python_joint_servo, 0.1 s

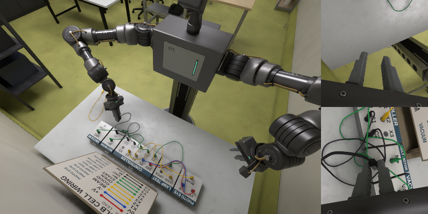R joints 90 59 -116 130 -29 -27 47, 470 -221 164, 43 46 -78, 88 -1 48, 13. L joints 139 56 -132 112 -80 39 107, 408 396 349, -19 -21 -96, -51 -82 27, 26. Torso joints 797. Base. Camera 708 188 946, -48 -24 -84, -50 87 3
right.servo_j([1.575, 1.021, -2.028, 2.273, -0.504, -0.465, 0.815])
right.gripper.move(0.013)
left.servo_j([2.417, 0.980, -2.304, 1.952, -1.388, 0.687, 1.861])
left.gripper.move(0.026)
torso.move(0.797)
base.move(0.000, 0.000, 0.000)

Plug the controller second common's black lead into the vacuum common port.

right.servo_j([1.539, 1.091, -2.009, 2.248, -0.466, -0.508, 1.123])
right.gripper.move(0.000)
left.servo_j([2.416, 0.980, -2.305, 1.952, -1.387, 0.686, 1.861])
